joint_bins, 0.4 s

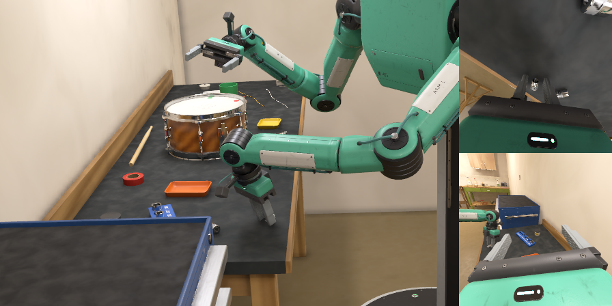R joints -11 37 36 128 -91 54 -44, 501 -406 332, 85 52 -11, 53 -81 25, 110. L joints 55 8 -67 67 -113 101 58, 581 -4 16, -31 -2 -95, 7 -100 0, 33. Torso joints 680. Camera 1454 1495 776, -44 -84 -32, -87 49 -8

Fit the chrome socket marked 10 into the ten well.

128 128 128 128 128 128 128 255 128 127 128 127 128 128 128 30 128
